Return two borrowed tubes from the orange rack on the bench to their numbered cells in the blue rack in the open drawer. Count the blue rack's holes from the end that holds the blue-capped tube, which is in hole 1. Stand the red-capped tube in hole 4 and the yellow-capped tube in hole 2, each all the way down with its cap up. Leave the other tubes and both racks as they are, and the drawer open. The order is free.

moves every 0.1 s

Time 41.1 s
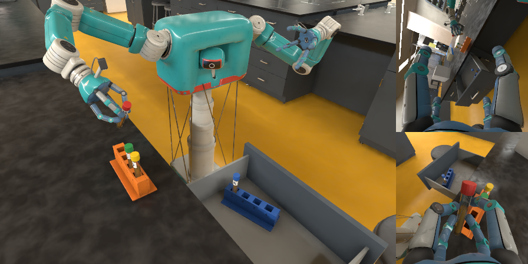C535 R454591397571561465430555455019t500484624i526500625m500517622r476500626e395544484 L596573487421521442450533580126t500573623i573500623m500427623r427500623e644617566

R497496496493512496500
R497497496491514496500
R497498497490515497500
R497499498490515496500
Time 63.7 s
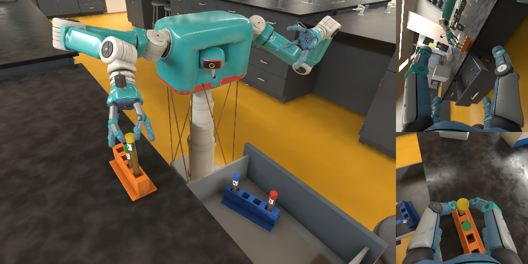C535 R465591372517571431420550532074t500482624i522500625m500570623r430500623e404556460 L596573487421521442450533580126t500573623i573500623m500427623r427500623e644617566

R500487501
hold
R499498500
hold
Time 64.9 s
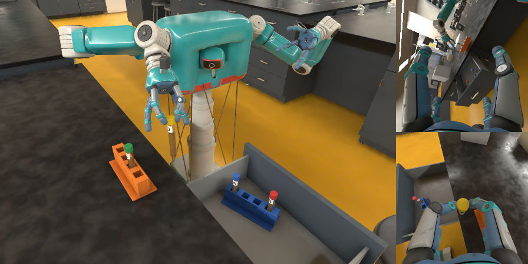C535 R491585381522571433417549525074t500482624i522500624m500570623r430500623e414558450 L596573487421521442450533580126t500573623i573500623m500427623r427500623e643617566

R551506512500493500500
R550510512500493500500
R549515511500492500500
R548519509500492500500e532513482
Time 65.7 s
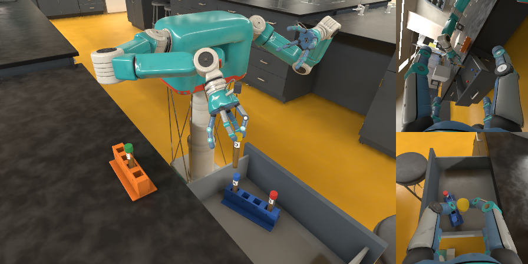C535 R532605388535572440412548506074t500482624i522500624m500570623r430500623e441571434 L596573487421521442450533580126t500573623i573500623m500427623r427500623e644617566

R528540505499495499500
R521540504499496500500
R514538503500498500500
R508533502
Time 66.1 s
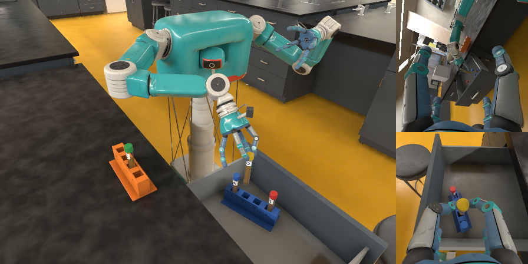C535 R540623389538572442412548502074t500482624i522500624m500570623r430500623e448581432 L596573487421521442450533580126t500573623i573500623m500427623r427500623e643616566

R504528502
R501521501
R500515501
R500507500
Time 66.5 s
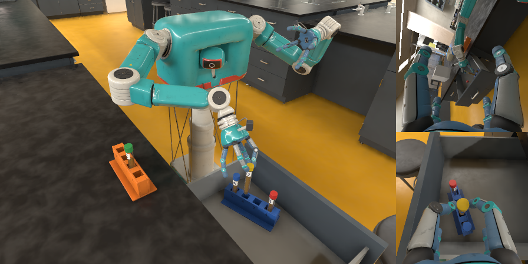C535 R541632389538572442412548502074t500482624i522500624m500570623r430500623e449587432 L596573487421521442450533580126t500573623i573500623m500427623r427500623e643616566

R500501501
hold
R499499501
hold
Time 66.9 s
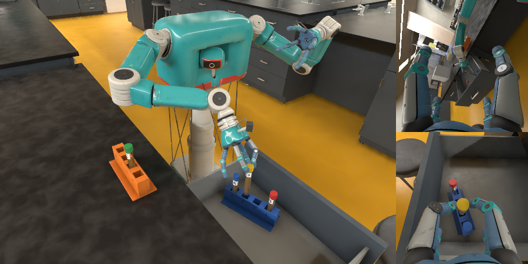C535 R541633390538572442413548502074t500482624i522500624m500570623r430500623e450587432 L596573487421521442450533580126t500573623i573500623m500427623r427500623e643616566

R499501501
R500503502
R500504502
R500504501
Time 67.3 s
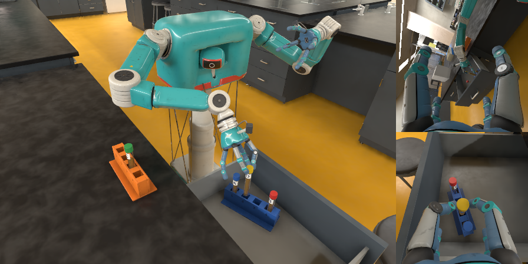C535 R541635390538572442413548502074t500482624i522500624m500570623r430500623e450588432 L596573487421521442450533580126t500573623i573500623m500427623r427500623e643616566

R499505501
R499506501
R499509500
R500512500
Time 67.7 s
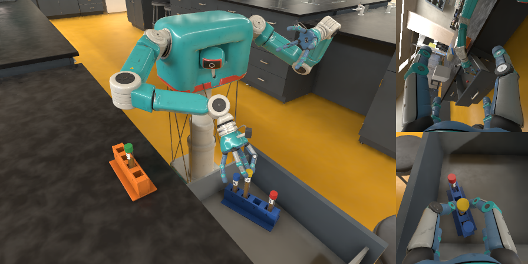C535 R541639390538572442412548502074t500482624i522500624m500570623r430500623e450590432 L596573487421521442450533580126t500573623i573500623m500427623r427500623e643616566

R500514501
R500515501
R499513500
R499511500
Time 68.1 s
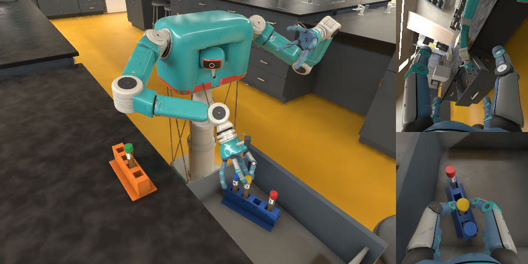C535 R541645390538572442413548502074t500482624i522500624m500570623r430500623e450594433 L596573487421521442450533580126t500573623i573500623m500427623r427500623e643616566

R500509501
R500506501
hold
R499500501
hold
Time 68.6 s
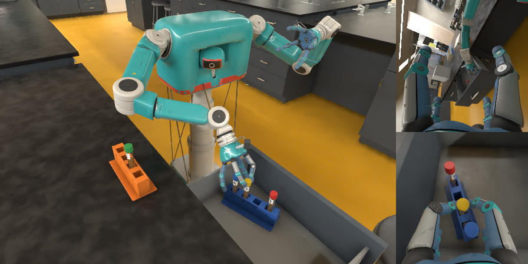C535 R541648390539571442413549502074t500482624i522500624m500570623r430500623e451596433 L596573487421521442450533580126t500573623i573500623m500427623r427500623e643616566

hold
Rt500490500i509500500
Rt500489497i508500499
Rt500491496
Rt500488497i508500499
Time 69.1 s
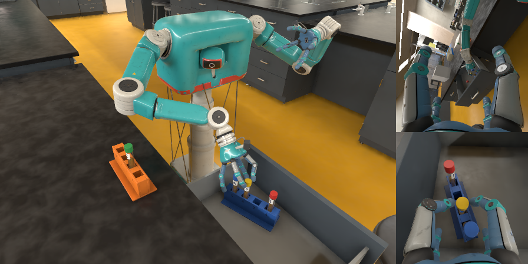C535 R541648390538572442413548502082t500474623i527500624m500570623r430500623e451596433 L596573487421521442450533580126t500573623i573500623m500427623r427500623e643617566

Rt500493501i504500500
Rt500497502i502500500
Rt500501502
Rt500502501
hold
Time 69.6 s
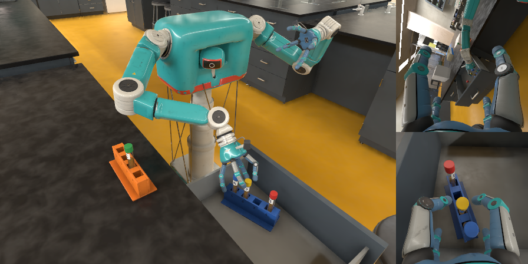C535 R541648390538572442413548502088t500468623i532500623m500570623r430500623e451596433 L596573487421521442450533580126t500573623i573500623m500427623r427500623e643616566

hold
Rt500501500
hold
R500497501t500484500i517500500m500483501r518500501
R500488501t500475500i525500500m500487500r513500500e500491498
R499478501t500470500i532500500m500498500r502500500
R498468501t500472500i530500499m500514499r486500499
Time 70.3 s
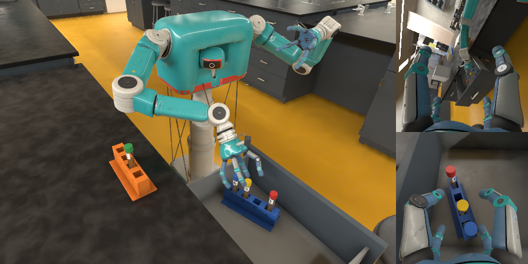C535 R541644390538572442413548502098t500447624i552500624m500558624r442500624e450593433 L596573487421521442450533580126t500573623i573500623m500427623r427500623e643616566

R498461502
R497455504
R496450507t500496499
R493450511
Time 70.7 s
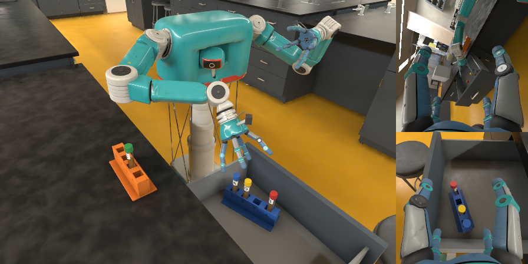C535 R540625391538571442413549502126t500428623i573500623m500573623r427500623e448583432 L596573487421521442450533580126t500573623i573500623m500427623r427500623e643616566

R491453514
R486460521e485475503
R482471527
R481486527
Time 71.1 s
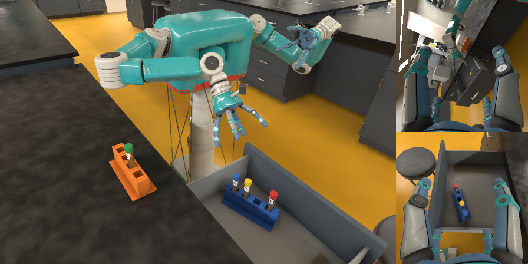C535 R534608400539571442413549502126t500427623i573500623m500573623r427500623e442573433 L596573487421521442450533580126t500573623i573500623m500427623r427500623e643616567

R483499523
R490502513
R497500505
hold
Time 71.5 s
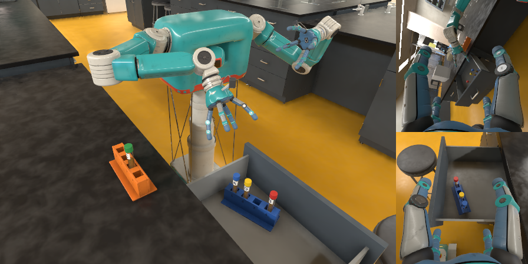C535 R530608406538571442413548502126t500427623i573500623m500573623r427500623e437572434 L595573487421521442450533580126t500573623i573500623m500427623r427500623e643616567

hold
hold
hold
hold
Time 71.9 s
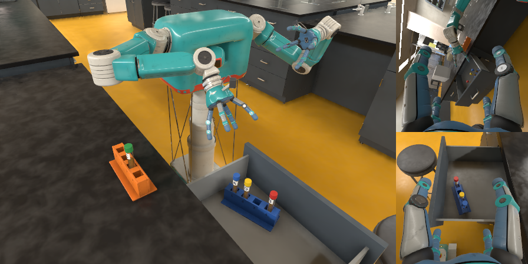C535 R530608406538572442413548502126t500427623i573500623m500573623r427500623e437572434 L596573487421521442450533580126t500573623i573500623m500427623r427500623e643616567

hold
hold
hold
hold
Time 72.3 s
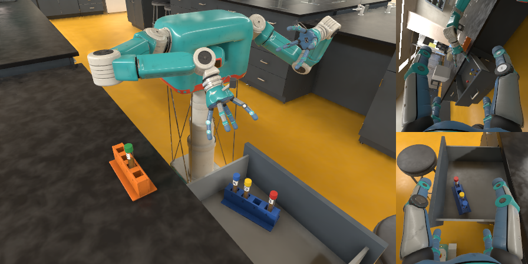C535 R530608406538572442413548502126t500427623i573500623m500573623r427500623e437572434 L596573487421521442450533580126t500573623i573500623m500427623r427500623e643616567

done
